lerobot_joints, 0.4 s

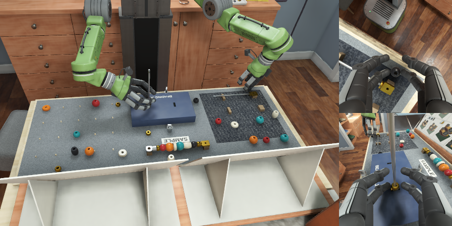R joints 10 -18 72 28 95 -104 26, 519 -46 82, 15 87 -47, 99 -17 0, 23, tips 18 -20 147, 18 19 147, -18 19 146, -18 -19 146. L joints 31 -8 70 33 54 -141 -36, 409 394 34, -23 -13 -96, -50 87 0, 25, tips 18 21 146, 18 -21 146, -18 -20 147, -18 20 147. Torso joints 800. Base. Camera 1249 -132 757, -69 16 -71, 16 99 6
{"right_j1.pos": 9.6, "right_j2.pos": -17.7, "right_j3.pos": 72.4, "right_j4.pos": 27.5, "right_j5.pos": 95.1, "right_j6.pos": -103.9, "right_j7.pos": 25.7, "right_grip.pos": 18, "right_thumb_x.pos": 18.4, "right_thumb_y.pos": -19.6, "right_thumb_z.pos": 146.7, "right_index_x.pos": 18.4, "right_index_y.pos": 19.0, "right_index_z.pos": 146.9, "right_middle_x.pos": -18.4, "right_middle_y.pos": 19.4, "right_middle_z.pos": 146.4, "right_ring_x.pos": -18.4, "right_ring_y.pos": -19.4, "right_ring_z.pos": 146.3, "left_j1.pos": 30.7, "left_j2.pos": -8.3, "left_j3.pos": 69.7, "left_j4.pos": 32.9, "left_j5.pos": 54.4, "left_j6.pos": -141.0, "left_j7.pos": -36.0, "left_grip.pos": 20, "left_thumb_x.pos": 18.4, "left_thumb_y.pos": 20.7, "left_thumb_z.pos": 146.3, "left_index_x.pos": 18.4, "left_index_y.pos": -20.6, "left_index_z.pos": 146.4, "left_middle_x.pos": -18.4, "left_middle_y.pos": -19.8, "left_middle_z.pos": 146.5, "left_ring_x.pos": -18.4, "left_ring_y.pos": 20.1, "left_ring_z.pos": 146.6, "t1.pos": 799.6, "forward.pos": 0.0, "left.pos": 0.0, "turn_left.pos": 0.0}

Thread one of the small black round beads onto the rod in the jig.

{"right_j1.pos": 12.7, "right_j2.pos": -18.1, "right_j3.pos": 73.5, "right_j4.pos": 27.1, "right_j5.pos": 96.5, "right_j6.pos": -107.8, "right_j7.pos": 26.4, "right_grip.pos": 25, "right_thumb_x.pos": 18.4, "right_thumb_y.pos": -23.6, "right_thumb_z.pos": 146.7, "right_index_x.pos": 18.4, "right_index_y.pos": 24.1, "right_index_z.pos": 146.3, "right_middle_x.pos": -18.4, "right_middle_y.pos": 23.1, "right_middle_z.pos": 146.6, "right_ring_x.pos": -18.4, "right_ring_y.pos": -22.9, "right_ring_z.pos": 146.5, "left_j1.pos": 30.8, "left_j2.pos": -8.4, "left_j3.pos": 69.1, "left_j4.pos": 33.4, "left_j5.pos": 53.9, "left_j6.pos": -140.4, "left_j7.pos": -36.6, "left_grip.pos": 9, "left_thumb_x.pos": 18.4, "left_thumb_y.pos": 13.9, "left_thumb_z.pos": 146.3, "left_index_x.pos": 18.4, "left_index_y.pos": -12.5, "left_index_z.pos": 146.4, "left_middle_x.pos": -18.4, "left_middle_y.pos": -17.9, "left_middle_z.pos": 145.8, "left_ring_x.pos": -18.4, "left_ring_y.pos": 18.0, "left_ring_z.pos": 145.9, "t1.pos": 799.6, "forward.pos": 0.0, "left.pos": 0.0, "turn_left.pos": 0.0}
